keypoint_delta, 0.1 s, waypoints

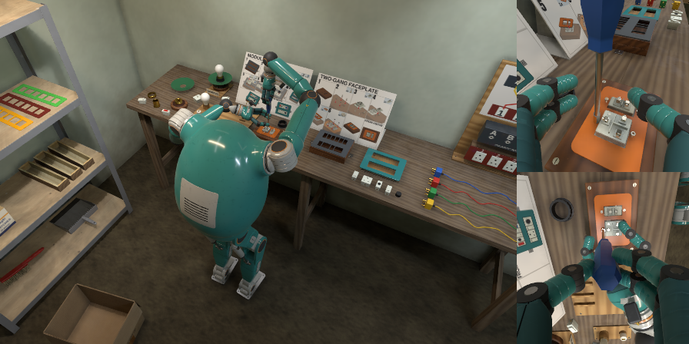R 52 1132 1554, -1 100 1, -48 0 -88, 15, tips 0 -16 145, 12 17 146, -12 16 146. L 45 1257 1549, 94 33 -11, -12 1 -99, 50, tips 0 34 146, 12 -33 147, -12 -33 147. Base. Camera 2171, 0 73 68, 100 0 0

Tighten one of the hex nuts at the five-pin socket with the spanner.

R502501499501500478499500520t500512495i500489496m500492497 L500500500501499505500499496t500500500i500499500m500500499 B500500500
